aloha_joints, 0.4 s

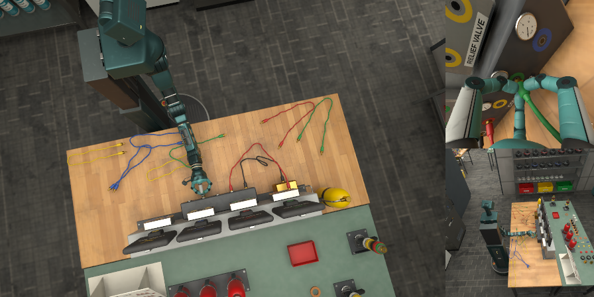R joints 81 14 68 23 21 156, 135 -602 52, 0 -88 -48, -1 48 -88, 13, tips 0 -11 133, 14 8 136, -15 9 136. Torso joints 639. Base. Camera 253 -566 1482, 3 14 -99, 98 -21 0
[1.422, 0.240, 1.193, 0.404, 0.365, 2.723, 0.09, 0.000, -0.011, 0.133, 0.014, 0.008, 0.136, -0.015, 0.009, 0.136, 0.639, 0.000, 0.000, 0.000]

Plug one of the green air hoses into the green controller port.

[1.423, 0.232, 1.204, 0.403, 0.366, 2.726, 0.09, 0.000, -0.012, 0.133, 0.015, 0.008, 0.136, -0.016, 0.009, 0.136, 0.639, 0.000, 0.000, 0.000]
